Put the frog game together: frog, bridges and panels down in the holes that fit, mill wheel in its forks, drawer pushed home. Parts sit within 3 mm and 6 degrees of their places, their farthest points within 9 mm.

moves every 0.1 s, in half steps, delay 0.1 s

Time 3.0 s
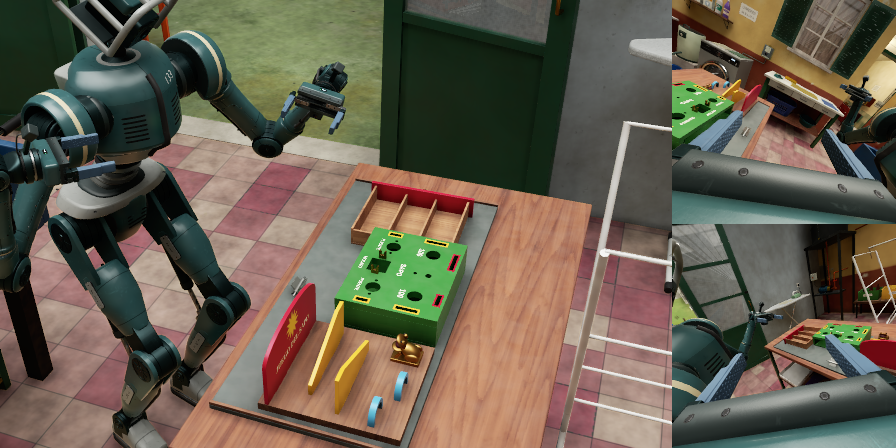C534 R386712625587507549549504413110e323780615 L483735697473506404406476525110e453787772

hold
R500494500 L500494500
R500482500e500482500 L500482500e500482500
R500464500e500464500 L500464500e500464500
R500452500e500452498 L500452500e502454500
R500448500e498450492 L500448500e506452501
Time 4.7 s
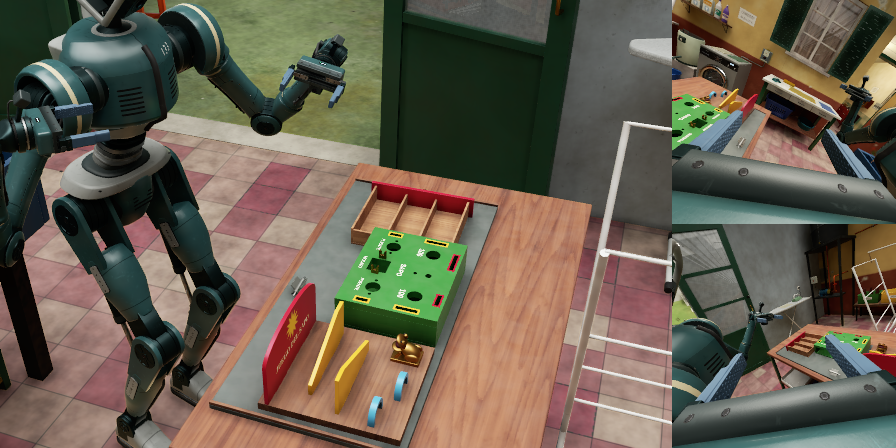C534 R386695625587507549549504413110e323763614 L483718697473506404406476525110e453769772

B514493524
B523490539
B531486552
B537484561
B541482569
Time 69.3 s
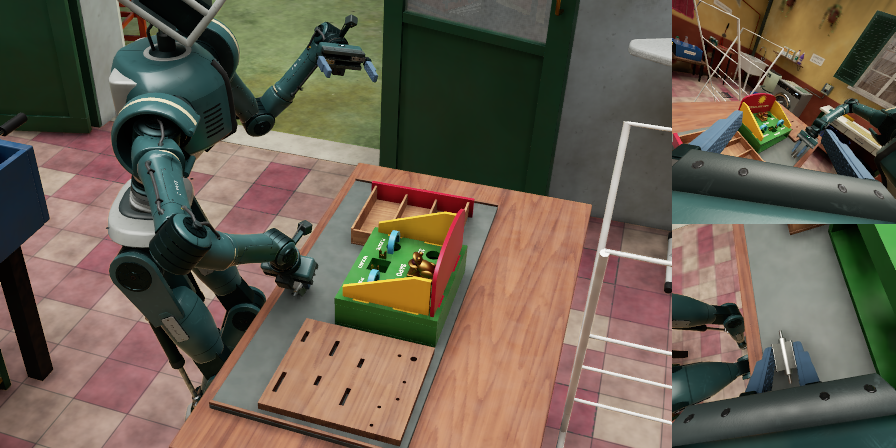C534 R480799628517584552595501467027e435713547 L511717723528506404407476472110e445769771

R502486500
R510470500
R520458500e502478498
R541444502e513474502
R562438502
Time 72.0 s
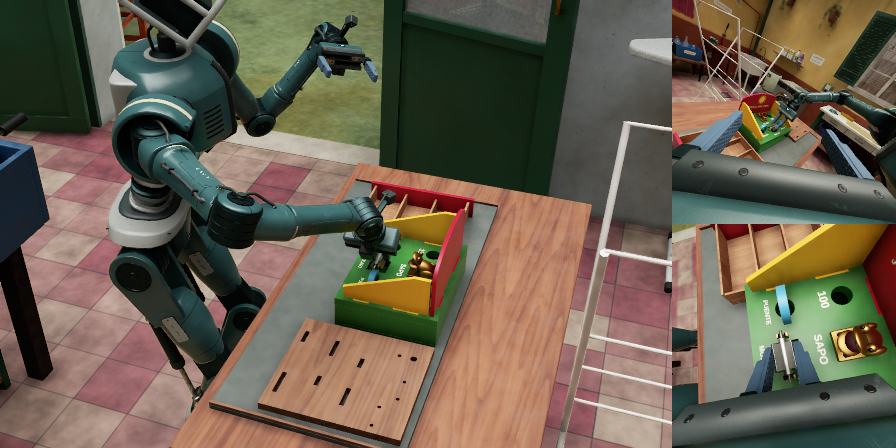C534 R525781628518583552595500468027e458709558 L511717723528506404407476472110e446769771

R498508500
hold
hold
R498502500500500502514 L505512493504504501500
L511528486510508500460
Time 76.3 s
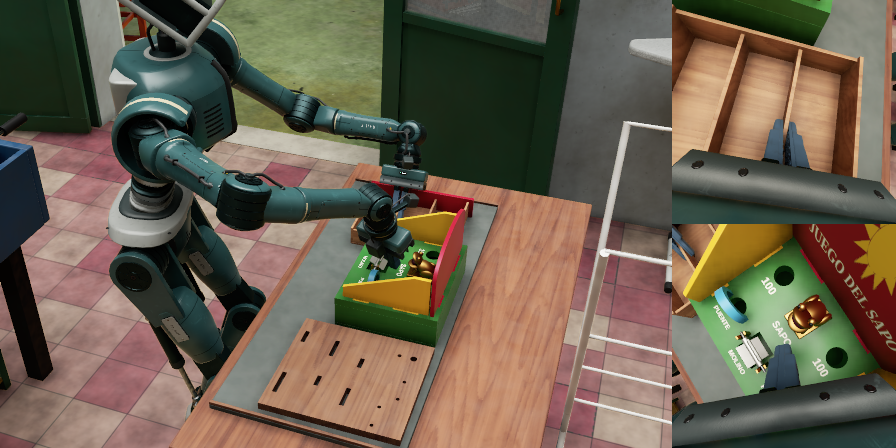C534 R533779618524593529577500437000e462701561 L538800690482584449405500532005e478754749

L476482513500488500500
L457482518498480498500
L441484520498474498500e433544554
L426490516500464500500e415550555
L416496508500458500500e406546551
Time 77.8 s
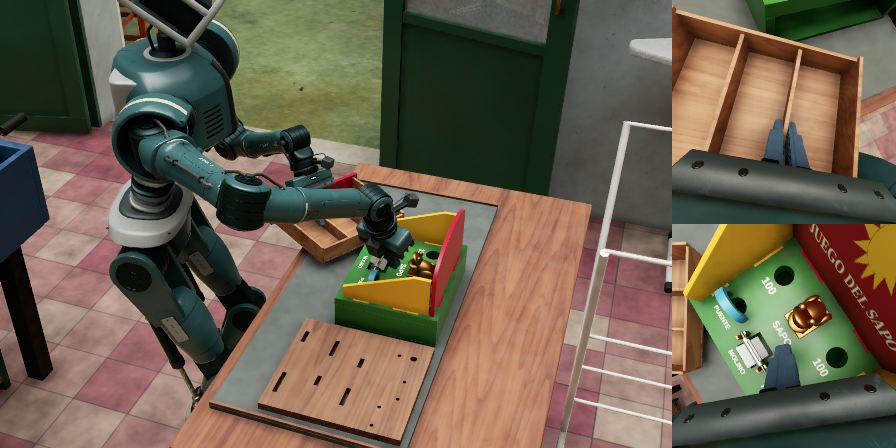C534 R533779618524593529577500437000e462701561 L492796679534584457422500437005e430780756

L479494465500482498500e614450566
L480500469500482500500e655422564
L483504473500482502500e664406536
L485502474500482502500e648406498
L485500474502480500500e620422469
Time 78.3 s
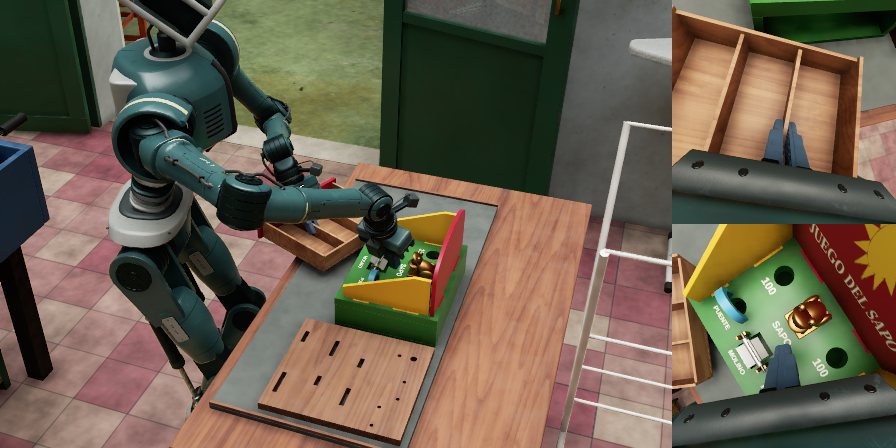C534 R533779618524593529577500437000e462701561 L487796670541583463434499425005e465761765

L483500463502478500500e592444436
L476500437502472500500e573468392
L474502417502470500500e547490365
L474502409500472498500e523498363
L478502408500478498500e516484371
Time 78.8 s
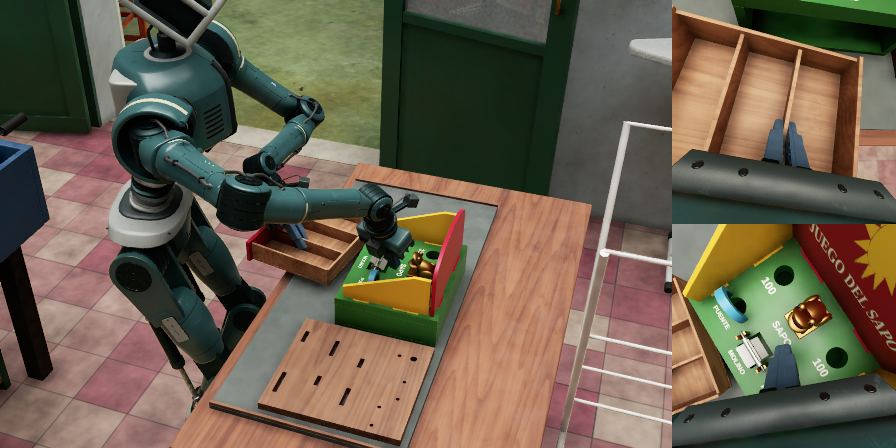C534 R533779618524593529577500437000e462701561 L480797653549584475454500411005e480754738

L483504414500486498500e515470385
L489504423499492496500e512466402
L492504438e506468426
L496502456499500496500e504470446
L499500472499502496500e503476465
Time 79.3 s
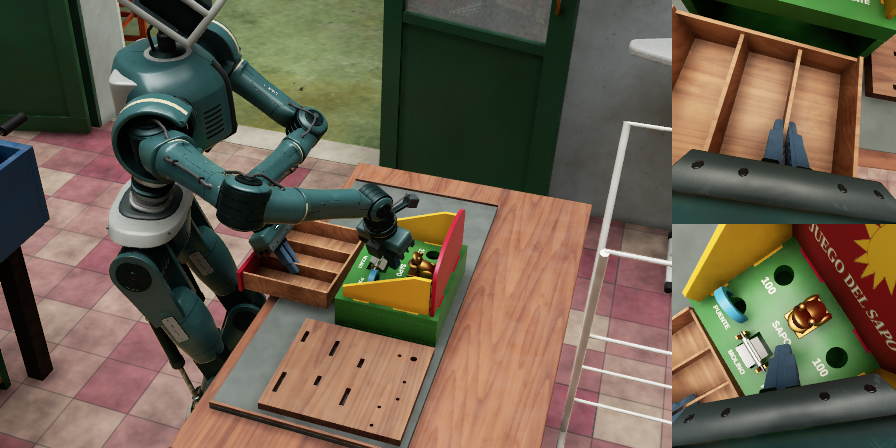C534 R533778618524593529577500437000e462701561 L477798634553582478461501408005e482746714

L499500484e504484479
hold
hold
hold
hold
R500508498500500502500 L502496498
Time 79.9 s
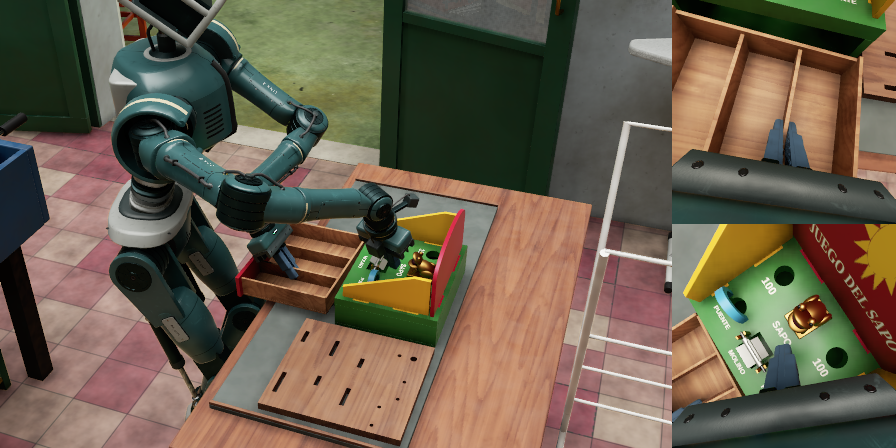C534 R533778618524593529578500437000e462701561 L477798632553581477460501408005e483745712

R500518498 L503496495
R500528498 L503496493
R500534498 L503496493
R498532498500500502500 L507496495
R496524499 L511496496500500498500
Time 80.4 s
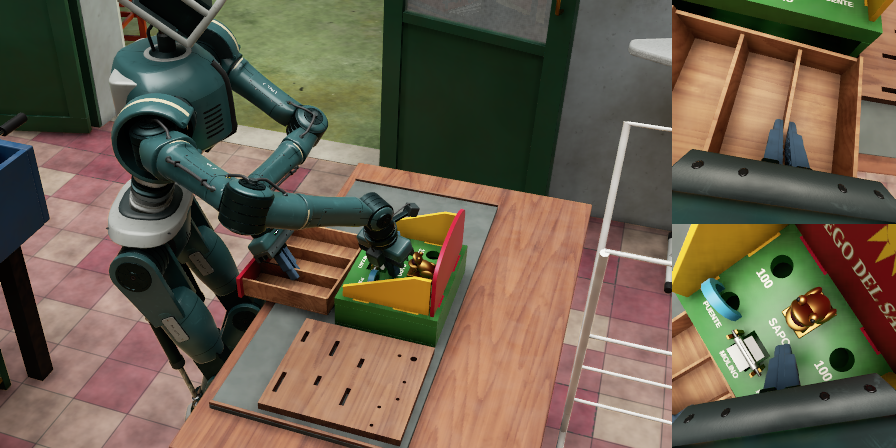C534 R532785617523593529577501437000e463704562 L478798631553581477460501408005e483744711

R496522499498500502500 L512498498
R496526499 L512500498
R496528499499500504500 L512504498502500502500
L510506500503500504500
L511504506503500504500
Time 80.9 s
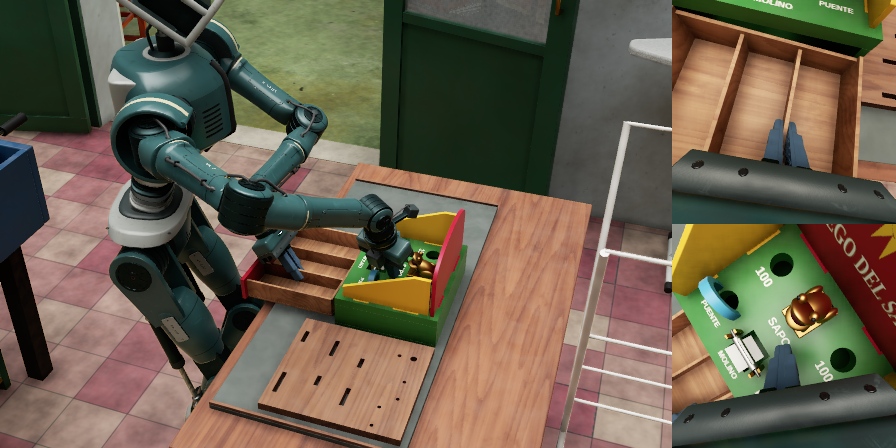C534 R532785617523593529577501437000e463705562 L481798630553582478461501408005e483744711

L514502508501502504500
L519498503500500502500
L524498495502496502500
L524496489502494502500
L524496489502494502500
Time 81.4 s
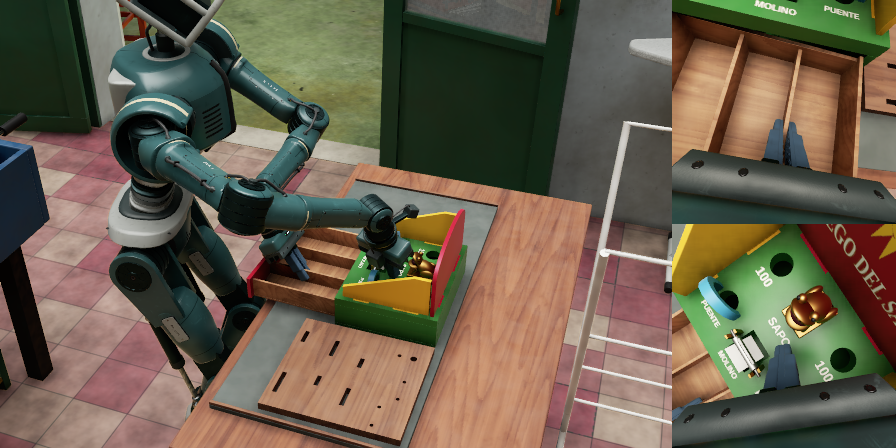C534 R532785617523593529577501437000e463705562 L484798630551583478461500408005e484743712

L527498491
L527498491502498500500
hold
hold
hold
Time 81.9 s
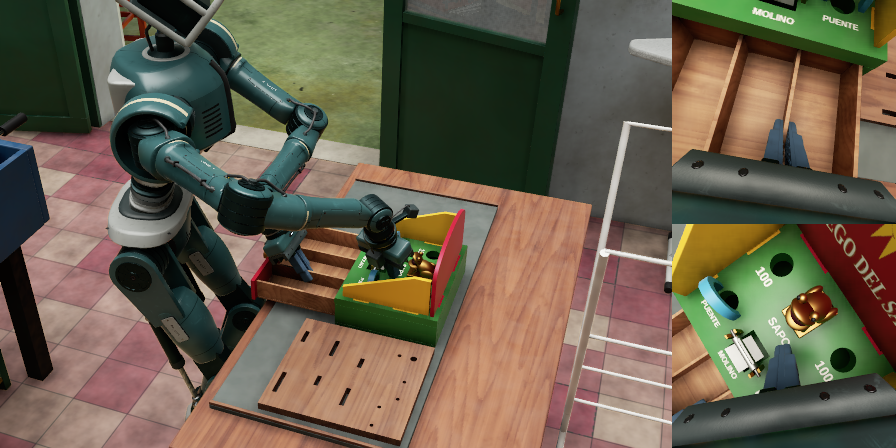C534 R532785617523593529577501437000e463705562 L485797628551584480464499407005e484743710

L506504501499502494500
L498508500496500491538
L496508501
L496504501
hold
hold
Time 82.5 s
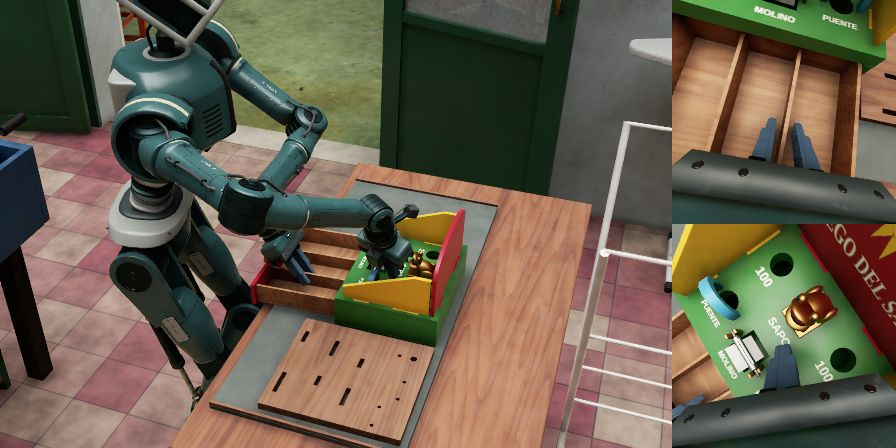C534 R532785617523593529577501437000e463705562 L485798628554581478464499407032e483744711

hold
L500500500
L496490501
L489476504501500504500
L479456508503500506500
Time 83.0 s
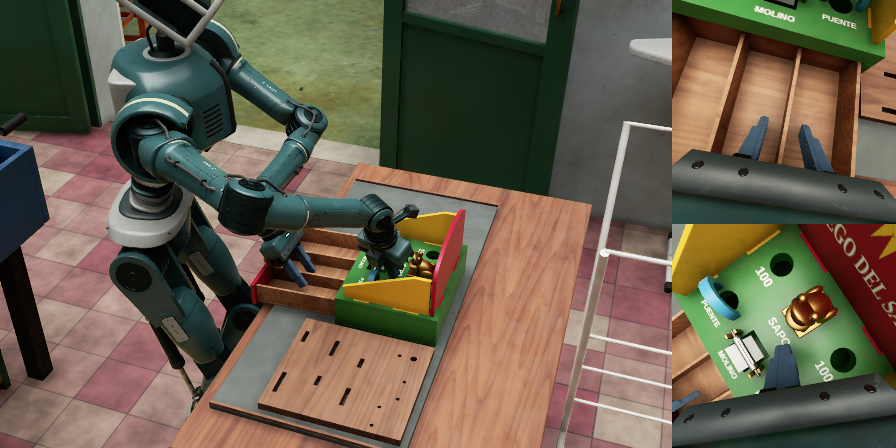C534 R532785617523593529577501437000e463705562 L484796629554581478464499407043e483743711

L468444512503500507500e515466495
R496530499 L450450526505500515500e520460498
R494530499499500504500 L437464543508498523500
R493532497 L424486559512498532500e510494519
R493534497 L417502569513498536500e509498525
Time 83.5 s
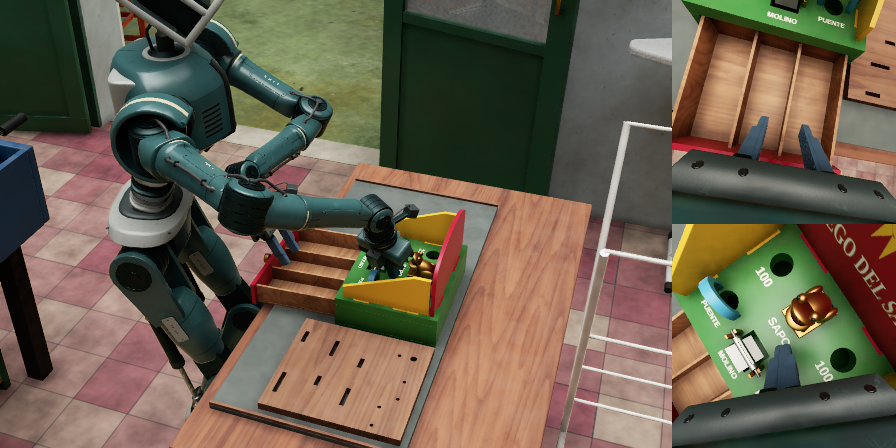C534 R532785617523593529577501437000e463705562 L471785637543589483465499406043e487737712

L434522559512498532500e503510528
R493536497 L459538540508498523500
L491548516
L518546499500500498500
L541530490498500488500
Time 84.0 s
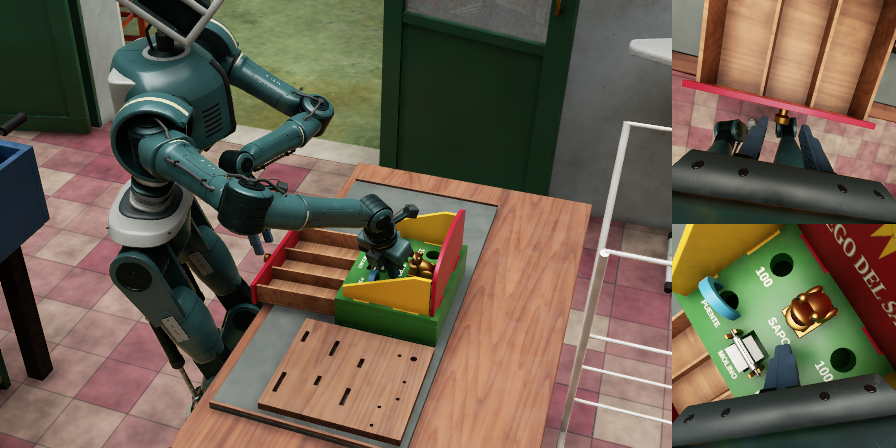C534 R532785617523593530577501437000e463705562 L460792648525596490466499406043e487741718

L550514486495500483500
L552502484494498479500
R493536497497500507500 L560498482494498479500
L552498484495498483500
L542498488495498487500
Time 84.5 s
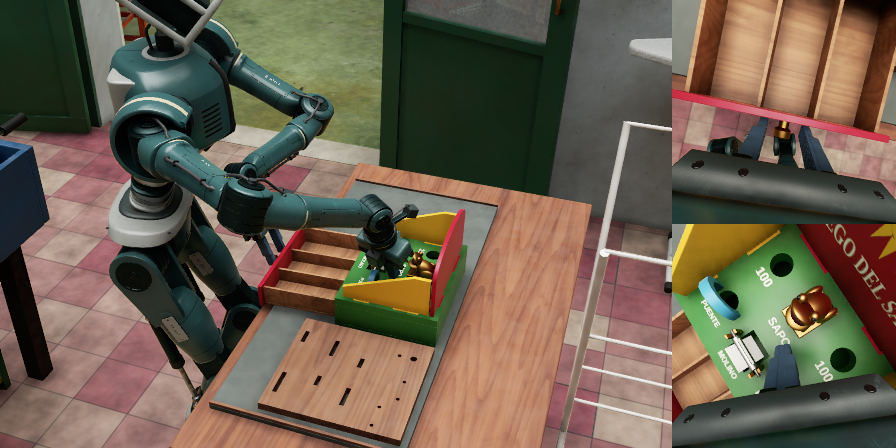C534 R532785617523593529577501437000e463705562 L468795645537592486465500406043e488739717

hold
hold
hold
L529500492496498491500
L542500488495498485500
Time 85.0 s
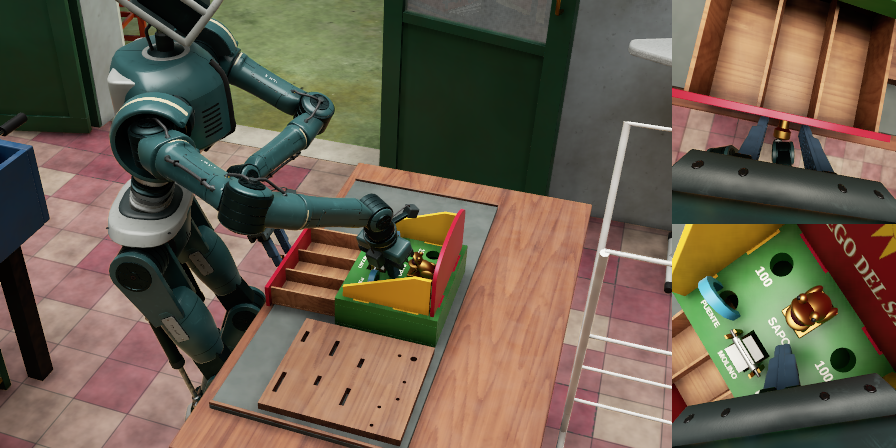C534 R532785617523593529577501437000e463705562 L470795644540590485465499406043e488739717

L564500482494498479500
L579500477491500475500
L589500475492500479500
L591500474495498485500
L590498472
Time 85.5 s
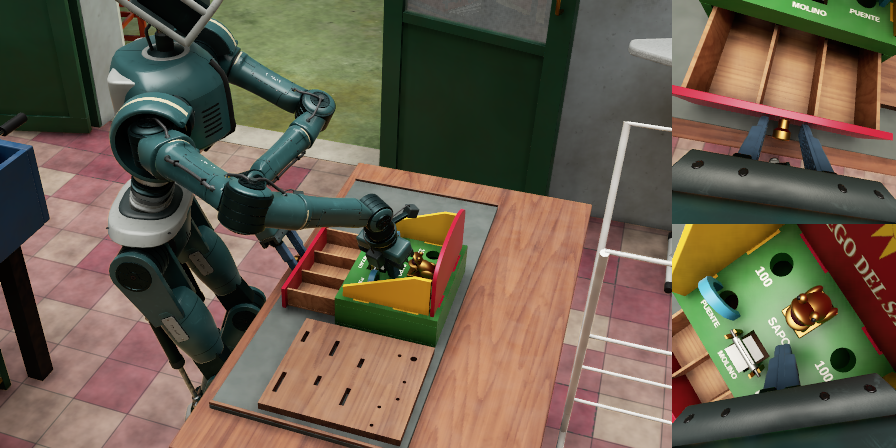C534 R532785617523593529577501437000e463705562 L483795639553583480465499406043e489736717

L588500473e507480497
L589500475e507480495
L589500475
L579500479497498494500
L570498483
